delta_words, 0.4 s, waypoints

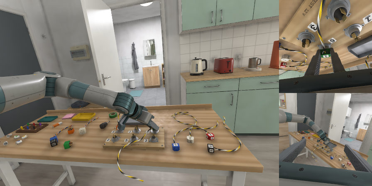R 223 68 58, -53 7 85, 85 0 53, 128. L 32 371 586, 46 77 45, -70 0 72, 29. Camera 1233, -3 28 96, 99 12 0

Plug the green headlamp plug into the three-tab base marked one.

R right 1 down 1 away 2 tipaway 0 L right 1 up 31 away 1 tipaway 0 close 29
